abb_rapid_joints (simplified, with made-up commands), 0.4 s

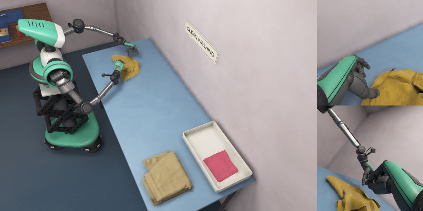R joints 26 34 -26 104 114 -26 -69, 554 -36 914, 45 71 -54, 34 42 84, 0, tips 8 45 123, 20 46 124, 6 43 74, -10 41 66, -22 39 59. L joints 105 26 -116 61 115 -22 21, 723 66 880, 5 -43 -90, -97 18 -14, 43, tips 14 -7 125, 15 -86 126, 6 -43 74, -10 -40 66, -22 -39 59. Torso joints 206. Base. Camera 130 -1630 2320, 29 56 -77, 90 -43 2
T_ROB_R: MoveAbsJ [25.5,34.4,-26.2,104.3,113.5,-26.0,-68.7], v10, fine, tool0;
T_ROB_R: g_MoveTo 0.0;
T_ROB_R: Set_thumb [8.4,45.3,122.9];
T_ROB_R: Set_index [19.9,45.6,123.9];
T_ROB_R: Set_middle [5.9,43.2,73.8];
T_ROB_R: Set_ring [-10.0,40.6,66.2];
T_ROB_R: Set_little [-21.7,39.3,59.2];
T_ROB_L: MoveAbsJ [104.6,25.6,-115.8,61.0,114.9,-21.5,21.3], v10, fine, tool0;
T_ROB_L: g_MoveTo 43.0;
T_ROB_L: Set_thumb [14.5,-7.0,124.8];
T_ROB_L: Set_index [14.7,-86.4,125.6];
T_ROB_L: Set_middle [5.7,-43.5,73.9];
T_ROB_L: Set_ring [-10.0,-40.0,66.1];
T_ROB_L: Set_little [-21.7,-39.4,59.1];
Set_torso [206.2];
Set_base [0.0,0.0,0.0];

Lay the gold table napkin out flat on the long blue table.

T_ROB_R: MoveAbsJ [25.5,37.7,-26.9,106.6,111.7,-23.6,-64.7], v40, fine, tool0;
T_ROB_R: Set_thumb [11.7,41.8,123.7];
T_ROB_R: Set_index [20.2,52.4,126.0];
T_ROB_R: Set_middle [5.9,43.3,73.1];
T_ROB_R: Set_ring [-10.0,40.6,65.5];
T_ROB_R: Set_little [-21.5,39.3,58.5];
T_ROB_L: MoveAbsJ [104.6,25.7,-114.6,60.2,116.2,-24.8,20.5], v20, fine, tool0;
T_ROB_L: g_MoveTo 42.9;
T_ROB_L: Set_thumb [14.4,-6.8,124.8];
T_ROB_L: Set_index [14.7,-86.6,125.6];
T_ROB_L: Set_middle [5.7,-43.4,73.9];
T_ROB_L: Set_ring [-9.9,-40.3,66.0];
T_ROB_L: Set_little [-21.3,-39.5,58.7];
Set_base [-0.1,0.0,0.0];
